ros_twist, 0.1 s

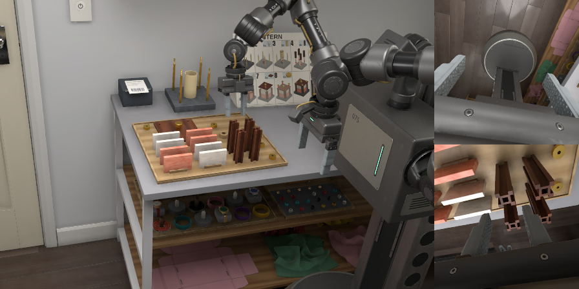R 372 -382 167, 0 26 -97, -100 -1 0, 44. L 371 112 307, 0 0 -100, 0 -100 0, 110. Base. Camera 1002 1039 982, -32 -79 -52, -94 33 8

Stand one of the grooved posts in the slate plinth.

right_twist: {linear: {x: 0.001, y: -0.007, z: -0.130}, angular: {x: 0.00, y: 0.00, z: 0.00}}
right_gripper: {position: 0.044}
left_twist: {linear: {x: 0.000, y: 0.000, z: 0.000}, angular: {x: 0.00, y: 0.00, z: 0.00}}
left_gripper: {position: 0.110}
cmd_vel: {linear: {x: 0.000, y: 0.000}, angular: {z: 0.00}}
